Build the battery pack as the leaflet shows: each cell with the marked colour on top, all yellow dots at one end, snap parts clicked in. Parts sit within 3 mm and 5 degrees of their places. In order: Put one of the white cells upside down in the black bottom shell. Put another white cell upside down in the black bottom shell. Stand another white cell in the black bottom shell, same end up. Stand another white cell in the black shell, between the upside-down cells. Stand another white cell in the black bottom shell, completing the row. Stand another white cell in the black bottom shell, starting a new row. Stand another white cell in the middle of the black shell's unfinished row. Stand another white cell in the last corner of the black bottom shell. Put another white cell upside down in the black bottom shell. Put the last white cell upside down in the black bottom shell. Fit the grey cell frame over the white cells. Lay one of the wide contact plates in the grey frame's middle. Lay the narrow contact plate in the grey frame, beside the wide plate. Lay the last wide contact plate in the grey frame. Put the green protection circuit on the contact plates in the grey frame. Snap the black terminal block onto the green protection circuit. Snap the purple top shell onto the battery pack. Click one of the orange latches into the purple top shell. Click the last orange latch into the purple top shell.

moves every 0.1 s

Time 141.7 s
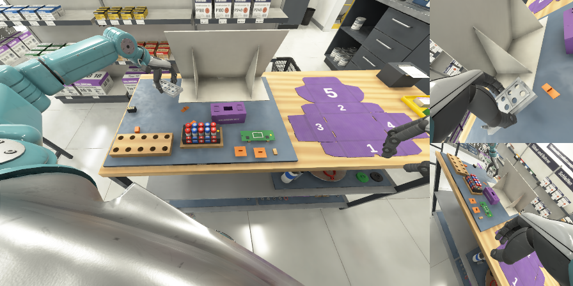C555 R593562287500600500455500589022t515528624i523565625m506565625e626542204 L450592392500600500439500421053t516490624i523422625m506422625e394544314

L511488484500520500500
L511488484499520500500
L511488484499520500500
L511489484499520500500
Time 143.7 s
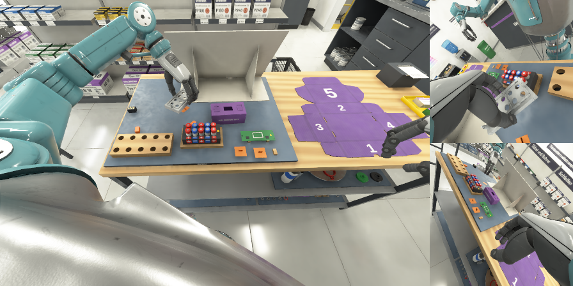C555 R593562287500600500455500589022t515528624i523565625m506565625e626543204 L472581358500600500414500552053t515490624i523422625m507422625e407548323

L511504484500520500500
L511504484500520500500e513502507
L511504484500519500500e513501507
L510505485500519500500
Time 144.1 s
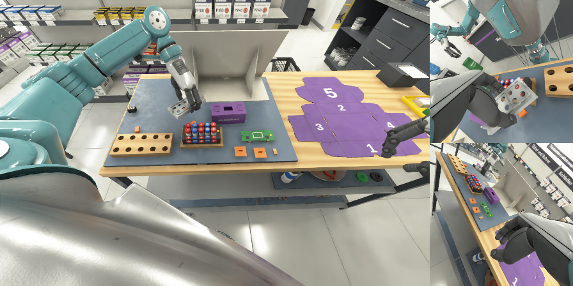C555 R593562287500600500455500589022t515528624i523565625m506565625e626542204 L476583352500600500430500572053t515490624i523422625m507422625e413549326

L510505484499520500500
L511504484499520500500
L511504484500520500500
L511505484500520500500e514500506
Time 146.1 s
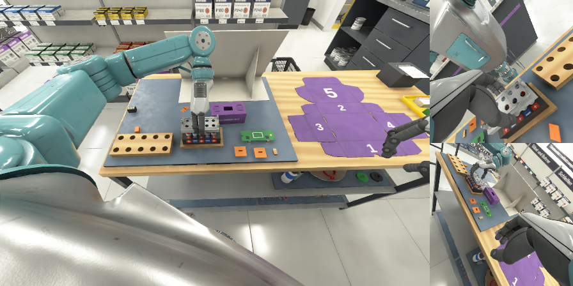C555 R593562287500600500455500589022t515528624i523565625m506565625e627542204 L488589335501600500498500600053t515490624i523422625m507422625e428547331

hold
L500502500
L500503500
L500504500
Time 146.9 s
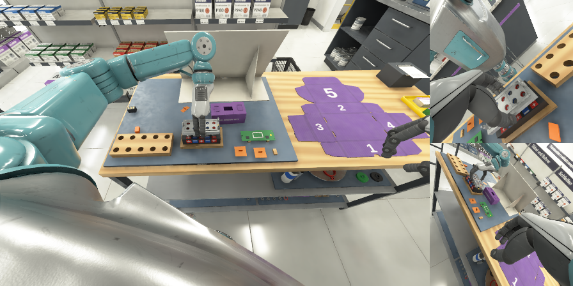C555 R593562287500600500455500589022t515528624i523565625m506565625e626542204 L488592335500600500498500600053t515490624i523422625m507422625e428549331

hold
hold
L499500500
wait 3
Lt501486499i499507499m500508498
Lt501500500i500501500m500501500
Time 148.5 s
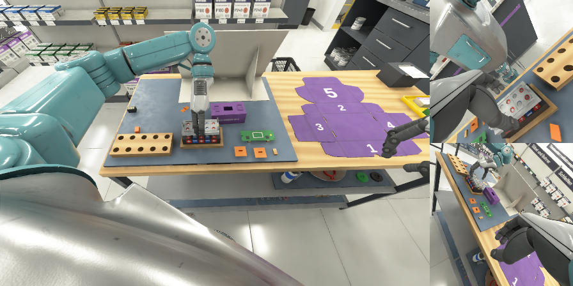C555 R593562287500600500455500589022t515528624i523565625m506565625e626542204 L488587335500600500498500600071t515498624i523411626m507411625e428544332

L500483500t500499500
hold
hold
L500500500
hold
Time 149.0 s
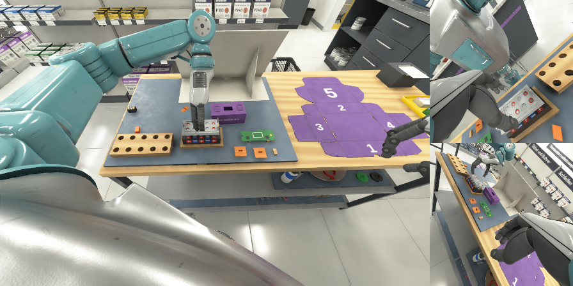C555 R593562287500600500455500589022t515528624i523565625m506565625e626542204 L488581335500600500498500600072t515497624i524410626m507410625e428542332

Li500499500
Lt500503500i498495500m499513497
Lt500509500i495490500m498534482
Lt500513499i493487499m499541463
Lt500512498i494490498m501530455
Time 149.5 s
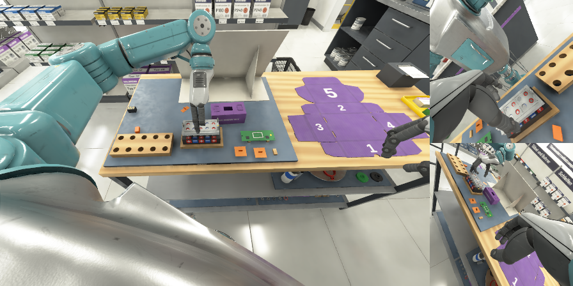C555 R593562287500600500455500589022t515528624i523565625m506565625e626542204 L488581335500600500498500600069t515505624i519399625m505443607e428542332

hold
hold
Lm500501495
hold
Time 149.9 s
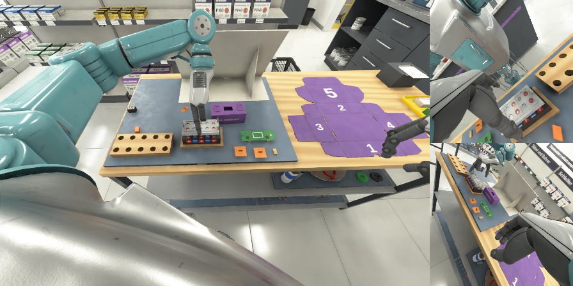C555 R593562287500600500455500589022t515528624i523565625m506565625e626542204 L488582335500600500498500600072t515512623i516394624m506456574e428542332

hold
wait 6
L504499499t500489502i499504502
L507498498t500484502i499510502
L509497498t500483501i500511501
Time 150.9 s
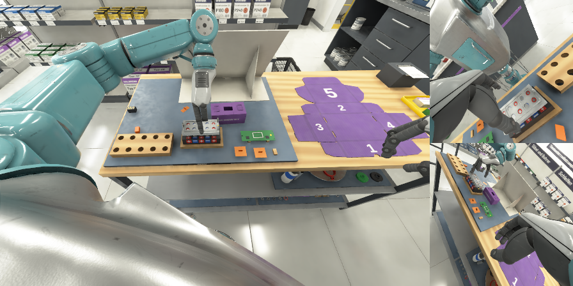C555 R593562287500600500455500589022t515528624i523565625m506565625e626542204 L490581335500600500498500600056t515501625i515403626m506456574e429542333

L509497497500499500500t500488500i500510500
L514500496t500489500i500506499
L519503494500499500500t500487500i500508499
L522505493500498500500t500485500i500511500
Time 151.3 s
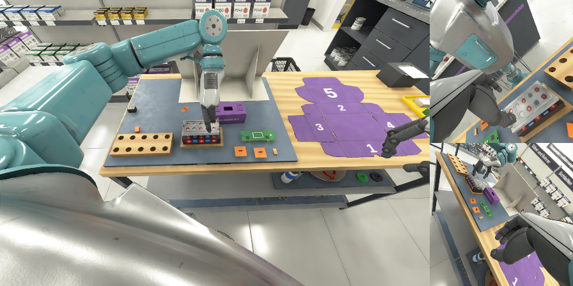C555 R593562287500600500455500589022t515528624i523565625m506565625e626542204 L496581333500600500497500600036t515485625i515413625m506456574e433542334

L522505493i500511500
L522506493500498500500t500491500i500512500
L523506493t500492500i500512500
L523506493500499500500t500492500i500512500
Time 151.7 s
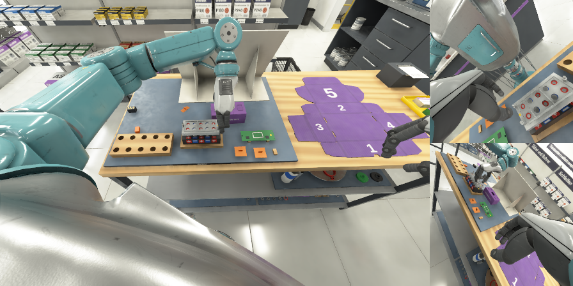C555 R593562287500600500455500589022t515528624i523565625m506565625e626542204 L505584330500600500494500600016t515474625i515428626m506456574e441544334

L523506493500498500500t500497500i500512500
L523508493t500496500i500506500e517501500
L522509493500499499500t500500499
L522509493500499499500t501492498i501507498m500500499
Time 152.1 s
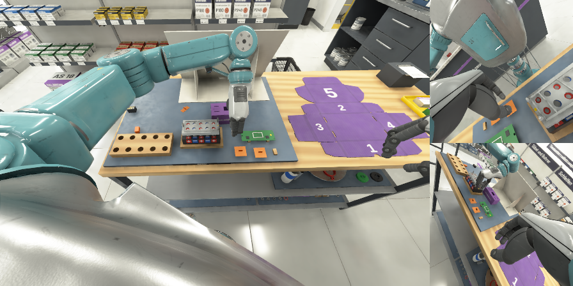C555 R593562287500600500455500589022t515528624i523565625m506565625e626542204 L515587327500600500492500600009t515470624i515436626m506456574e449545334

L522509493500498500500t500499500i500503500m500500501
L522510493500498500500t500496499i501506498m500500499
L521511493t501488496i502513495m500500497
L521512493500499500500t500499500i500501500m500500501
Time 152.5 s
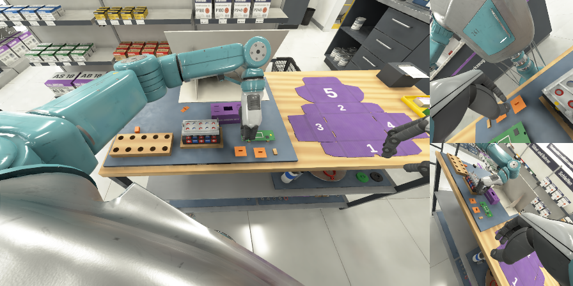C555 R593562287500600500455500589022t515528624i523565625m506565625e626542204 L524591324500600499490501600000t516461622i517447622m506456572e457547333

L521512493500498500500t501495499i501505499m500500499
L521512494t501490497i502509497m500500497
L520511494t499505502i499493502m500500501
L520511494501499499500m500500502
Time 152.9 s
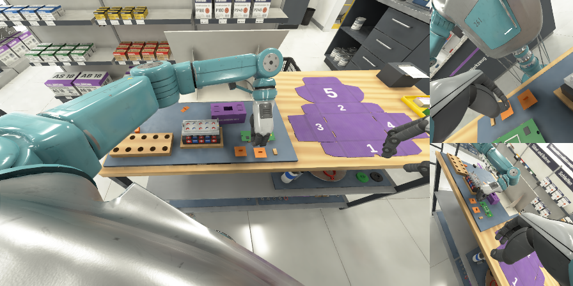C555 R593562287500600500455500589022t515528624i523565625m506565625e626542204 L533596321500600499488501599000t516462623i517445624m506457572e465550331

L519511494501498500500m500500503
L514510495
L510509497
L507508498e506501497
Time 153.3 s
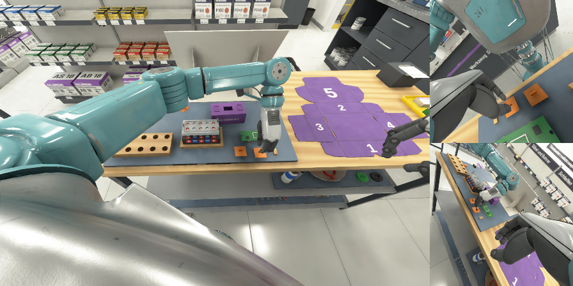C555 R593562287500600500455500589022t515528624i523565625m506565625e626542204 L538600319499600500487500599005t515467625i516439625m506456574e471551328

L506507498500499499500e505500498
L504504499e503500499
L502502499e501500500
hold
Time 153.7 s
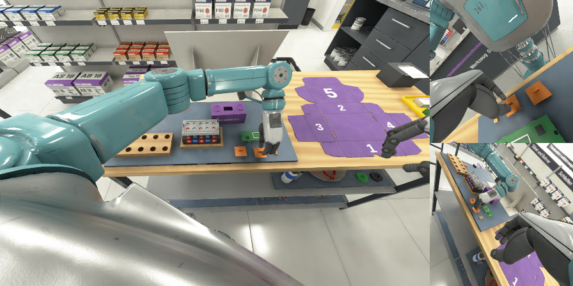C555 R593562287500600500455500589022t515528624i523565625m506565625e626542204 L540602319500600500486500599005t515467625i516439625m506456574e472551328

hold
hold
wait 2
L500504500
L500507500
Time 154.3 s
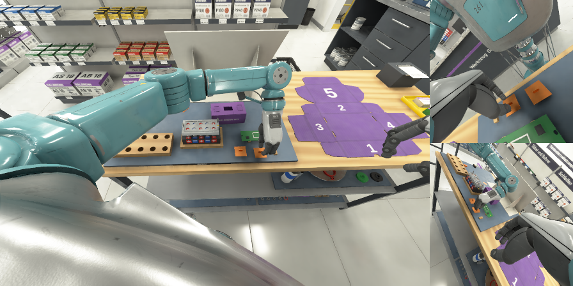C555 R593562287500600500455500589022t515528624i523565625m506565625e626542204 L540603319500600500486500599005t515467625i516439625m506456574e472552328

L500509500
L500508500
hold
hold
Lt500496500i500503500
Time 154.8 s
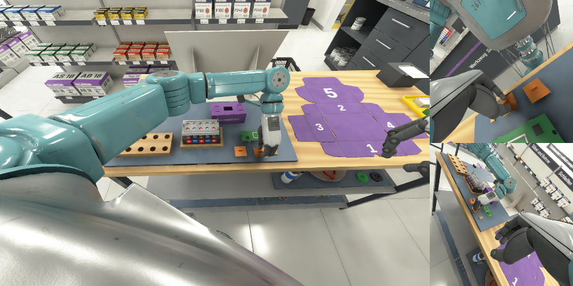C555 R593562287500600500455500589022t515528624i523565625m506565625e626542204 L540605319500600500486500599005t515467625i516439625m506456574e472553327

Lt500494500i500505500
Lt500494500
Lt501494500i501506500
Lt501495500i501506500
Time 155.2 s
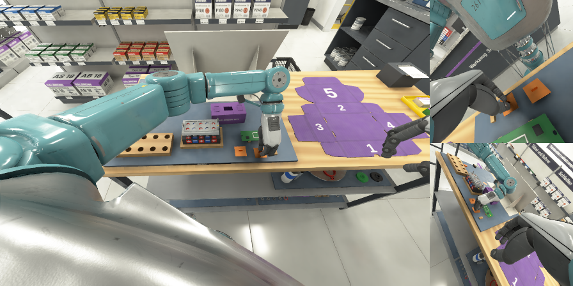C555 R593562287500600500455500589022t515528624i523565625m506565625e626542204 L540605319500600500486500599000t515462625i516443626m506456574e472553327

Lt500499500i501506500
Lt500495498i500504498
Lt501493497i501504497m500500497
hold
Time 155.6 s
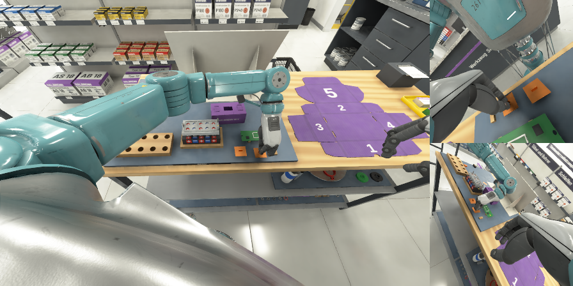C555 R593562287500600500455500589022t515528624i523565625m506565625e626542204 L540605319500600500486500599000t515460625i516447626m506456573e472553327

Lt501494498i501503498m500500497
L499498500m500500497
L495490501500500501500m500500497
L490480504
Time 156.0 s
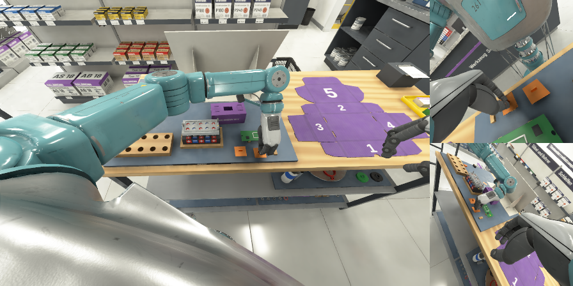C555 R593562287500600500455500589022t515528624i523565625m506565625e626542204 L539604319500600500486500599000t515459624i517446625m506456569e471552328

L481470507501500501500m500500497
L471464510502500501500
L466461512502500501500
L464460512501500502500e469480510
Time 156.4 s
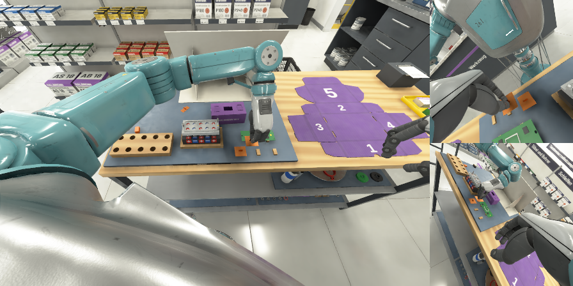C555 R593562287500600500455500589022t515528624i523565625m506565625e627542204 L528590323499600502486497599000t515459624i517446625m506456566e461547332

L462462513501500502500e469478509
L460468514501500502500
L455485515502500503500
L452502516502500503500
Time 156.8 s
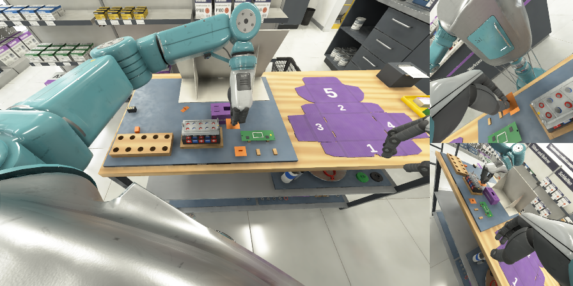C555 R593562287500600500455500589022t515528624i523565625m506565625e626542204 L511577329496600505486495599000t515459624i517446625m506456566e446540335

L451514517502500503500
L454517516
L467519511501500502500e473503495
L480519507
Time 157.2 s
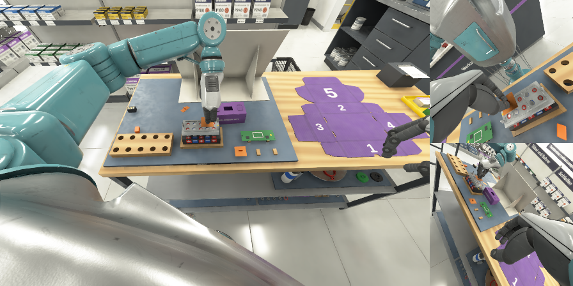C555 R593562287500600500455500589022t515528624i523565625m506565625e627542204 L493584335493600507486492599000t515459624i517446625m506456566e431542333

L492512503501501501500
L498505501
hold
L500500500
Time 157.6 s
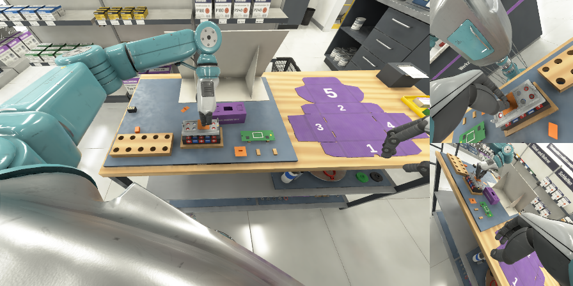C555 R593562287500600500455500589022t515528624i523565625m506565625e626543204 L491587336493599508487491599000t515459624i517446625m506456566e430543333

hold
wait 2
L501500501499499501500
L501500502498499502500
L501501501
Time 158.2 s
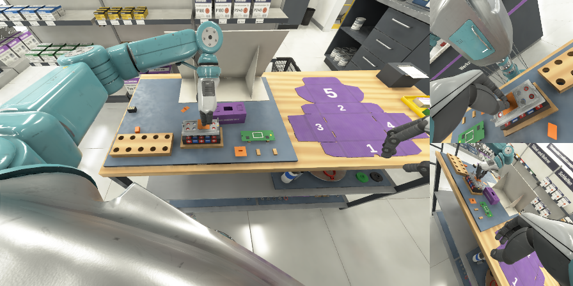C555 R593562287500600500455500589022t515528624i523565625m506565625e626542204 L491587336491599506486493599000t515459624i517446625m506456566e431543333

L500502500
L500503500
L500502500
L501501499
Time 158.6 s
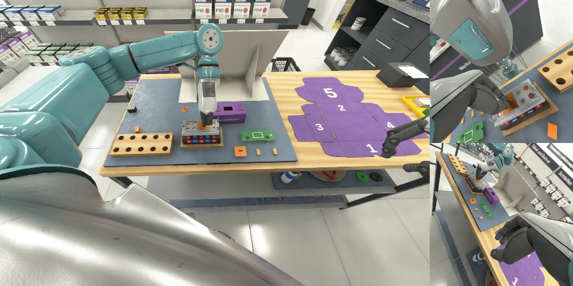C555 R593562287500600500455500589022t515528624i523565625m506565625e626542204 L491588336491599506486493599000t515459624i517446625m506456566e431543333

L501501499499500499500
L500501500497500497500
L499502501495500496500
L499502501495500495500
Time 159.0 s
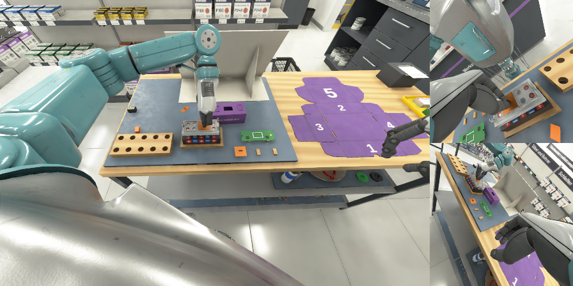C555 R593562287500600500455500589022t515528624i523565625m506565625e627542204 L491589336495600501486498599000t515459624i517446625m506456566e430544333

L499503501495500495500
L499502501
hold
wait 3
Lt501498499i500502499
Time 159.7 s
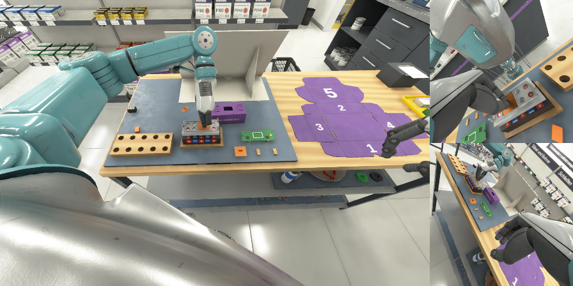C555 R593562287500600500455500589022t515528624i523565625m506565625e626543204 L491589336498600498486502599000t515459624i517446625m506456566e429546332

Lt500501500i500501500
Li500499500
Lt500502500i500498500
L500500500t500502500i500497500
Lt500503500i500496500
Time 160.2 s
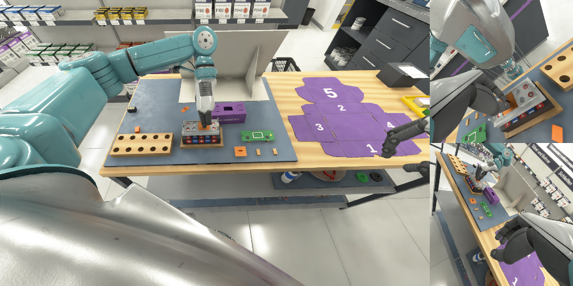C555 R593562287500600500455500589022t515528624i523565625m506565625e626542204 L491589336498600498486502599000t515461624i517444625m506456566e429545332

L500499500t500507500i499495500m500500502
L500498500500499500500m500499504
L499493501500497500500t500504500
L496488501500494500500m500499503
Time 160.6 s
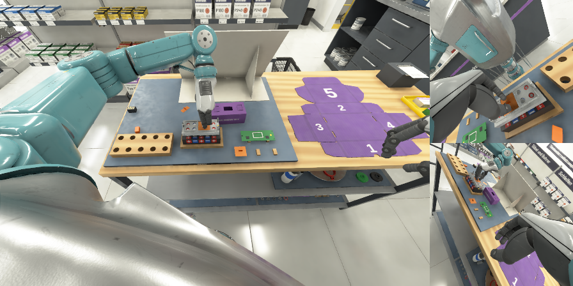C555 R593562287500600500455500589022t515528624i523565625m506565625e626542204 L491588336498600498484502599005t515467624i516439625m506456570e429545332

L493487502500488500500m500500502
L490490503500483500500m500500502
L489493504500481500500m500500502
L489494505500480500500
